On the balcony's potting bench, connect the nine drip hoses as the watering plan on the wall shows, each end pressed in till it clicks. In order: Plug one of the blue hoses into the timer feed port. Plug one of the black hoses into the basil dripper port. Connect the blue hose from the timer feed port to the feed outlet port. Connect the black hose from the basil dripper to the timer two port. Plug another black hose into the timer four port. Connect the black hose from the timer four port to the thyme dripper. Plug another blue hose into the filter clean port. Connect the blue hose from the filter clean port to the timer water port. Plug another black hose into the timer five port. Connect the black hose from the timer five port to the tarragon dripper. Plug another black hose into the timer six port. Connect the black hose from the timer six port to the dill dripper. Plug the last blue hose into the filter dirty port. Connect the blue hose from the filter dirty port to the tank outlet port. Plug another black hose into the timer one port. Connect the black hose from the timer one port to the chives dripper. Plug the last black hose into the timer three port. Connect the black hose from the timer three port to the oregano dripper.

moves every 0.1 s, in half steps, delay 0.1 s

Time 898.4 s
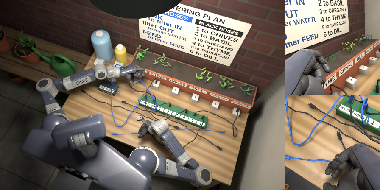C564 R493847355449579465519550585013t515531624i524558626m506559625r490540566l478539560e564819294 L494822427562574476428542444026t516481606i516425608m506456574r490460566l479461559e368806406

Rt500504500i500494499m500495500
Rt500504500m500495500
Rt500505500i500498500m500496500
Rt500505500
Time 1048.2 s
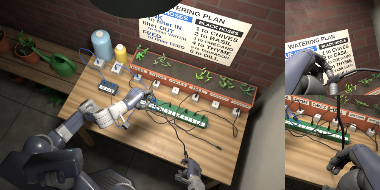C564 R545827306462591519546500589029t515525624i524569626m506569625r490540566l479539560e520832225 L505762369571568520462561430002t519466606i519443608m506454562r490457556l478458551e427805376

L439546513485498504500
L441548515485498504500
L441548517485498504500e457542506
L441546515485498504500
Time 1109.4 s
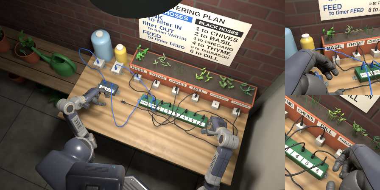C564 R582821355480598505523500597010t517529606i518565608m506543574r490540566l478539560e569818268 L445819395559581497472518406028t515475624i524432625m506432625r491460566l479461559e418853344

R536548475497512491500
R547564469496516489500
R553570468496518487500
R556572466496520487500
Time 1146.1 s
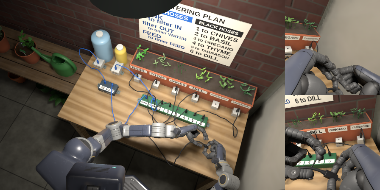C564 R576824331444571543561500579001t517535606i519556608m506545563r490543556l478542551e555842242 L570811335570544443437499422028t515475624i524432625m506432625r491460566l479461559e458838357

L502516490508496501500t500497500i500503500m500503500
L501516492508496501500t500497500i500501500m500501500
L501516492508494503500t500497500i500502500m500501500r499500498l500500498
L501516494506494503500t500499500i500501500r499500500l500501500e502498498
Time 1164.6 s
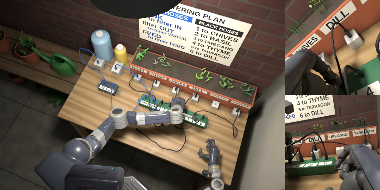C564 R580859343452552571558457570026t516518606i517575608m506544574r490540566l479539559e531856242 L550857398497599510470509405000t513460625i523454624m506445626r490458559l479459553e465819369

L494532499
hold
hold
L494530499
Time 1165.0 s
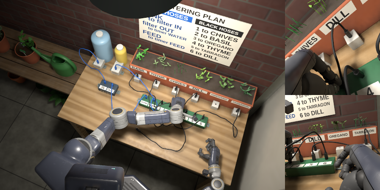C564 R581859343452552571558458570026t516518606i517575608m506544574r490540566l479539559e531856242 L550857398497599510470508405000t512460625i523454624m506445626r490458558l478459553e465819369

L496520499
L496508499t503493498
L496500499m500506497e501492504
L496492499500500502500r500501501l500500501
Lt503493498
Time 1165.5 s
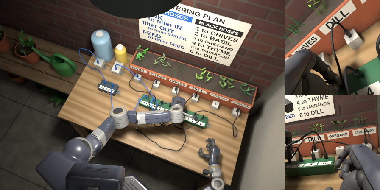C564 R581859343452552571558458570026t516518606i517575608m506544574r490540566l479539559e531857242 L550857398496600508470507405000t513461625i523454624m506445627r490458558l478459553e465818369

Lt503494499i500501500m500506498
L496494497r500500501l501500501
Lt502494498
Lt502493498m499507497
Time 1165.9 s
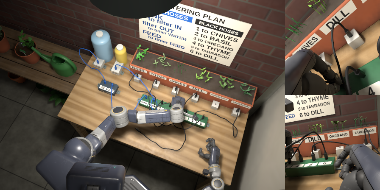C564 R581859343452552571558458570026t516518606i517575608m506544574r490540566l479539559e531857242 L549856398495600509470507405000t514460625i524453625m507445627r490459559l478459554e465818370

hold
hold
hold
hold
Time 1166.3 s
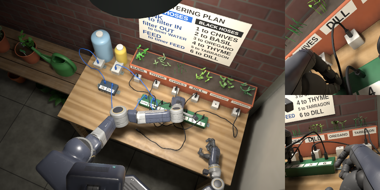C564 R581859343452552571558458570026t516518606i517575608m506544574r490540566l479539559e531857242 L549856398495599509470507405000t514460625i524453625m507445627r490458560l479459554e465818370

hold
hold
hold
hold
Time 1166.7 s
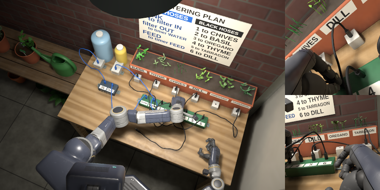C564 R581859343452552571558458570026t516518606i517575608m506544574r490540566l479539559e531857242 L549856398495599509470507405000t514460625i524453625m506445627r490458560l479459554e465818370

hold
hold
hold
hold
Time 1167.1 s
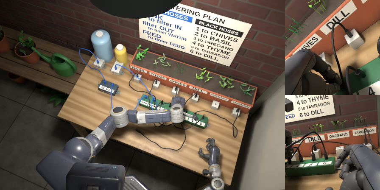C564 R581859343452552571558458570026t516518606i517575608m506544574r490540566l479539559e531857242 L549856398495599509470507405000t514460625i524453625m506445627r490458560l479459554e465818370

hold
hold
Rt500503500i500497500 L498498500t501494498l500500501
Rt500505500i500495500 L496500499t501498499i500498501m500502498r500501502
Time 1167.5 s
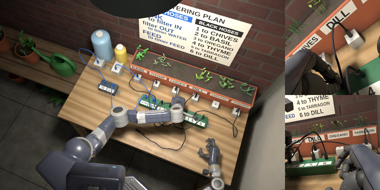C564 R581859343452552571558458570026t516518606i517575608m506544574r490540566l479539559e531857242 L549856398495599509470507405000t514460625i524453625m506445627r490458560l479459554e465818370

L496500499t501506499i501489501m500494498r500502503l500500502
Lt501512499i501482501m500489498r500502504l500500503
Ri500499500 Lt501513500i501481501m500489499l500500502
R498496500 L496496499i499486500r500500502l500500502
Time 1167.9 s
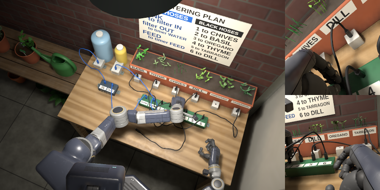C564 R581859343452552571558458570020t516523606i517571608m506544574r490540566l479539559e531857242 L549856398495599509470507405007t515465624i524445625m506440625r491460563l479459556e465818370

R498476500t500497500i500499500 L496472497t500504500i499495499r500500502
R496452497t500500499i500497499m500500498r500500498l500500499e517494495 L495446493i499499500r500499502l500501502
R496438497t501501500i500499500m499500500r500500501l500500501 L491428482
R498432498i500501500m500500501r500500501l500500501 L484420469498498498500
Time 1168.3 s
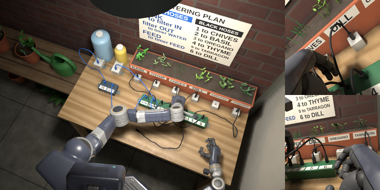C564 R581854343452552571558458570020t516522606i517569607m506544574r490540566l479539559e532856242 L549851398495600509470507405025t515473624i523433625m507433625r491460566l478460558e465816370

R498430500m500500501r500500501l500500501 L476430456494496487500
R498432500 L471444451489496476500e476508512
R496442499 L471462453486494472500e468520509
R496456499 L472472455486494470500
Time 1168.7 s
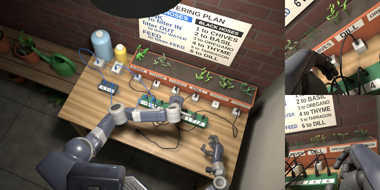C564 R581839343452552571558458570018t517524606i517570608m506544574r490540566l479539560e537854241 L545835389505600505472506404026t515473624i523433626m507433625r491460566l478460559e463814373

R498476500 L474478456486494470500
R498492500 L476480458486494472500
L479482464488494476500
L484486475491496480500
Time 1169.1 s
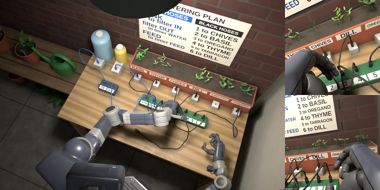C564 R581834343452552571558458570018t517524606i517570608m506544574r490540566l479539560e539853242 L541830379528596496478502403026t515473624i523433626m507433625r491460566l478460559e456822372

L492492487
L497498495498500498500
hold
hold
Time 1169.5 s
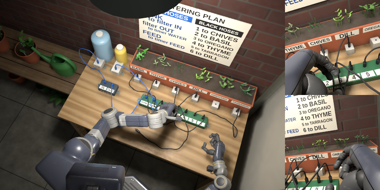C564 R581834343452552571558458570018t517524606i517570608m506544574r490540566l479539560e539853242 L539828375537593492480500402026t515474624i523433626m507433625r491460566l478460559e453826371

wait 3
Lt500505501i500494501m499505497
Lt500517502i498480502m498517484
Lt500530501i495469500m499523467
Lt500532498i493470497m501517457
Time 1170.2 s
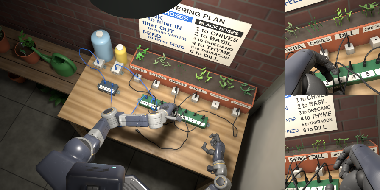C564 R581834343452552571558458570018t517524606i517570608m506544574r490540566l479539560e539853242 L539828375536593492480500402032t515479625i523425627m505440620r491460566l478460559e453826371

Lt500523497i494481496m501507470
Lm501500484
Lm500499494
hold
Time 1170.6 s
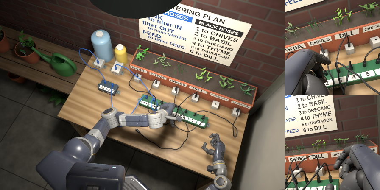C564 R581834343452552571558458570018t517524606i517570608m506544574r490540566l479539560e539853242 L539828375536593492480500402070t515511623i516395624m506457578r491460566l478460559e453826371

Ri500500501
Rt500497505i500504507m500500505
Rt501489514i501516516m499506525
Rt499476517i502529515m499530544
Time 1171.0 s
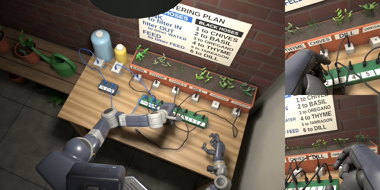C564 R581834343452552571558458570021t517522610i517573613m506543578r490540566l479539560e539853242 L539828375536593492480500402072t515512623i516395624m506456575r491460566l478460559e453826371

Rt496469510i506527508m501553542
Rt499478504i502519500m502549525
Rt500488500i503504500m500529507
Rt500497500i502500501m500514500
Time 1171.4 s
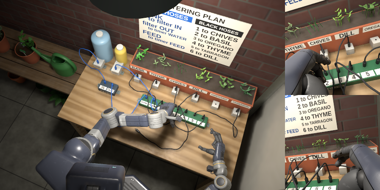C564 R581834343452552571558458570094t516491624i521606624m506594626r490540566l479539560e539853242 L539828375536593492480500402072t515512623i516395624m506456575r491460566l478460559e453826371

Rt499498499i503500500m500510499
hold
hold
Rm500501500
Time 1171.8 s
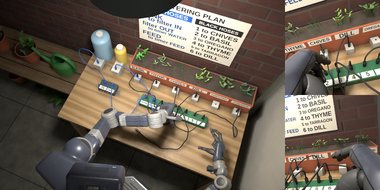C564 R581834343452552571558458570096t515488623i524603625m506606625r490540566l479539560e539853242 L539828375536593492480500402072t515512623i516395624m506456575r491460566l478460559e453826371

Rt500506501i500499500m500497500 Lt500493502i500502501
R495484495500500502500t500514501i500490500m500488500 L488500488502508502500t500484501i499511501
R492468489497500504500t500514501i500490500m500487500 L476502474505518505500t500484500i499512501e481504507
R489454482495502503500t500510501m500487500 L465504462507526507500t500489496i500512497
R485444478495502505500t500506500i500492499m500488500 L460504455508532511500t500492491i500512489
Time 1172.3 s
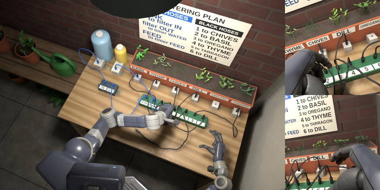C564 R580829342452552570559460570078t515501624i524592626m506595625r490540566l479539560e540853241 L536829371533594492471502404050t515497624i515407625m506456575r491460566l478460559e451826372

R480442471495502509500t500501499i500489500m500488501 L459506453508534511500t501489484i501513483
R477446464492502511500t500501498i500489500m500488500 L459506453508534511500t501490486i501511486
R474454458490502513500t500509499i500488500m500488500e517488480 L459506453508534511500t501489491i502510493e475502506
R471462451488502514500i500488500m500488500 L459506453508534511500t500490496i501510498
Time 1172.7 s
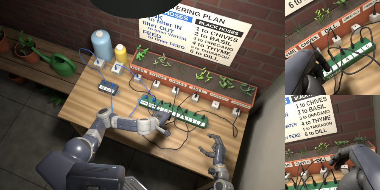C564 R576817335449552569563468571060t515505625i524581626m506579625r490540566l479539560e543851240 L527830361523597491447504415029t517484608i516423608m506456575r491460566l478460559e446828372

R468472447488504514500t500511500i500489500m500495500 L459506453508532511500t501489499
R466482444487504516500t500511500i500494500m500495500 L459506453508532511500t501492500i501505500
R464490444487504518500t500511500 L461508454509534509500t500500501i500501500
R464496442487504516500t500501500i500498500m500496500r500500499l500500499 L461512454509534509500t499505499i500502499m500500498r500500498l501500499e481500503
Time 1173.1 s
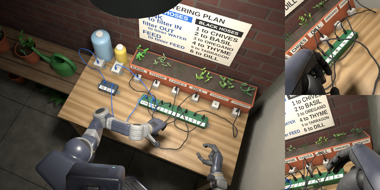C564 R569812323445552565568483571035t515519624i524569626m506570625r490540566l479539560e544850235 L518832351512599493427504432013t517473607i517432608m506456575r491460566l478460559e442829373

R466498444487502516500t499500500i500499500m500499500r499500500l501500500 L459522453508534511500t500500499i500503500m501500500r499500500l501501500
R467498448487502516500t500501500m500499500r499500500l501500500 L459532453508534511500
R474500458490502513500t500506499i500498499m500498499r500500498l500500499 L466536460507528509500t501496500m500500501r500500501l500500501
R481500469493502509500t500501500i500501500m500500499r501500500l499500500 L472536469505520507500t500501500
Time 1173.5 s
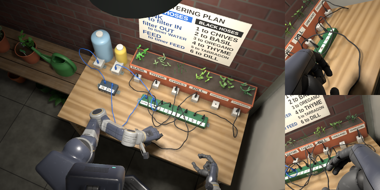C564 R562812311441552562572498570031t515522624i524568626m506568625r490540566l479539560e541851231 L509838341503600498412502453013t517473606i517435608m507457574r490460566l479461559e437831372

R489498482t500502500i500501500m500501500l500500501 L483524481503512505500t500499500i500502499m500500498r500500498l500500498
Rr500500501l500500501 Lt500501500i500501500m499500500r499500500l500500499
Lt500498499i500502499m500500499r500500499l500500499
Lt500498500i500499500m500500501r500500501l500500501
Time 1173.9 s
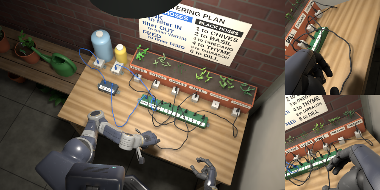C564 R560812307440551561572502569029t515525624i524568625m506568625r490540566l478539560e540852230 L506842337500600500408500460012t517473606i518436607m506457573r490460565l479461559e433833371

hold
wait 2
R496500499
hold
hold
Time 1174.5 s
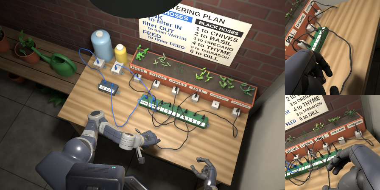C564 R560812307440551561572502569029t515525624i524568625m506568625r490540566l478539560e540852230 L506842337500600500409500459010t517471606i518435607m506457574r490460566l478461559e433833371

hold
B502499506
B506498519
B512497534
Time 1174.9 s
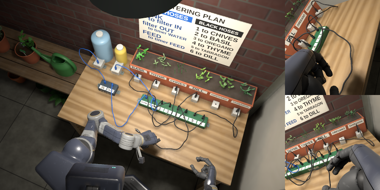C564 R560812309439551561571501570029t515525624i524568625m506568625r490540566l478539560e540852231 L506842338500600500409500458010t517471606i518435607m506457574r490460566l478461559e433833371

B517496548
B521495558
B523495565
B524494569
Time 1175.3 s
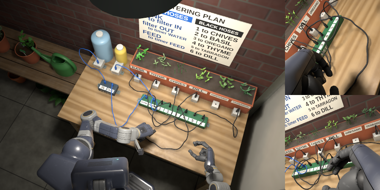C564 R558812330430551550559502580029t515525624i524568625m506568625r490540566l478539560e549852247 L500842351500600500417500445010t517471606i518435607m506457574r490460566l478461559e424833371

B524494569
B522495565
B519496558
B516496547
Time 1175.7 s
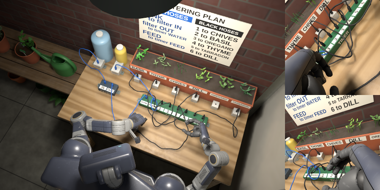C564 R551812357421551535541502591029t515525624i524568625m506568625r490540566l478539560e559852274 L490842365500600500430500429010t517471606i518435607m506457574r490460566l478461559e411833369

B512497534
R499498496500500500500 B507498519
hold
hold
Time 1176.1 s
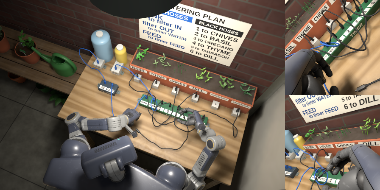C564 R545812368419551527533502594029t515525624i524568625m506568625r490540566l478539560e562852289 L484842371500600500437500423010t517471606i518435607m506457574r490460566l478461559e404833367

hold
hold
hold
R502502498 L502522498
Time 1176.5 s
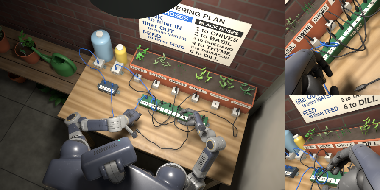C564 R545812367419551528533502594029t515525624i524568625m506568625r490540566l478539560e562852289 L484842370500600500436500423010t517471606i518435607m506457574r490460566l478461559e404833367

R503504494 L507546497500502500500
R503506492500502500500 L509562495
R505506493 L507570495500502500500e472526459
R505506493 L505572497e470520461
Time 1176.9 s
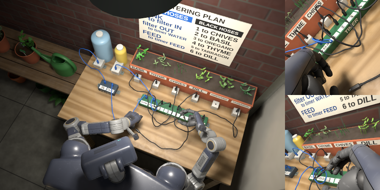C564 R546813367419551528534502594029t515525624i524568625m506568625r490540566l478539560e561852289 L486853370500600500436500423010t517471606i518435607m506457574r490460566l478461559e401838361

R505506495500502500500 L502568498500502500500
R503504496 L502556498
R503502496 L500540498
L498520498
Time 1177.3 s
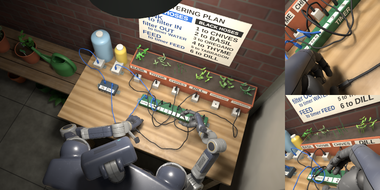C564 R548814366419551529535502594029t515525624i524568625m506568625r490540566l478539560e559853288 L487867370500600499435499424010t517471606i518435607m506457574r490460566l478461559e396842354

hold
L498500500
hold
L498502498
L501510496502504498500
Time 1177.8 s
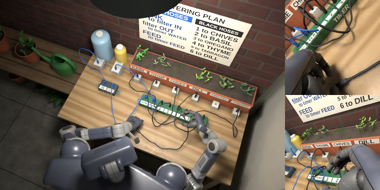C564 R548815366419551529535502594029t515525624i524568625m506568625r490540566l478539560e559853288 L487869370500600500435500424010t517471606i518435607m506457574r490460566l478461559e394842352

L501522496502508498500
L498526498500506500500
L498522498500504500500
R498500498 L498520498
